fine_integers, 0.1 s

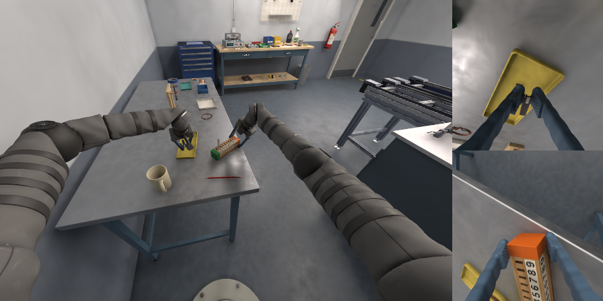R 785 -42 32, 32 32 -89, -62 -64 -45, 58. L 701 232 55, 36 15 -92, -40 92 -1, 12. Camera 103 2 583, 73 1 -68, 2 -100 0
78525,-4232,3213,-25010,10198,-2462,5845,70133,23193,5463,-5628,26901,995,1153

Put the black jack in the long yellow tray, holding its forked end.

78559,-4197,2897,-24963,10205,-2495,5354,70152,23219,5241,-5507,26893,1077,19
